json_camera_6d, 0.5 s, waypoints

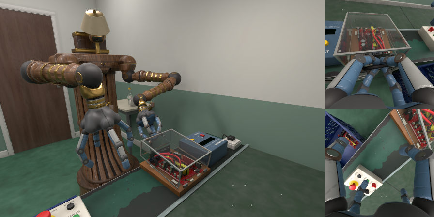R -196 165 599, 14 95 27, 67 11 -73, 195, tips 0 -118 175, 85 0 179, 0 122 172, -70 0 179. L -47 157 874, 36 75 -56, -32 -47 -82, 4, tips 0 12 174, 10 -1 172, 1 -12 173, -13 -1 175. Camera 500, -2 -97 -26
{"right": {"position": [-0.196, 0.165, 0.599], "rotation": [0.729, -0.285, 0.622, 0.670, 0.112, -0.734], "gripper": 0.195, "thumb": [0.000, -0.118, 0.175], "index": [0.085, 0.000, 0.179], "middle": [0.000, 0.122, 0.172], "ring": [-0.070, 0.000, 0.179]}, "left": {"position": [-0.047, 0.157, 0.874], "rotation": [0.879, -0.471, -0.071, -0.318, -0.468, -0.825], "gripper": 0.004, "thumb": [0.000, 0.012, 0.174], "index": [0.010, -0.001, 0.172], "middle": [0.001, -0.012, 0.173], "ring": [-0.013, -0.001, 0.175]}}

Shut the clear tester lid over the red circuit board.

{"right": {"position": [-0.196, 0.164, 0.599], "rotation": [0.729, -0.285, 0.622, 0.670, 0.111, -0.734], "gripper": 0.195, "thumb": [0.000, -0.119, 0.174], "index": [0.085, 0.000, 0.179], "middle": [0.000, 0.123, 0.172], "ring": [-0.070, 0.000, 0.179]}, "left": {"position": [-0.057, 0.199, 0.898], "rotation": [0.885, -0.460, -0.076, -0.310, -0.457, -0.834], "gripper": 0.000, "thumb": [0.000, 0.007, 0.172], "index": [0.005, 0.000, 0.170], "middle": [-0.001, -0.006, 0.170], "ring": [-0.003, 0.000, 0.169]}}
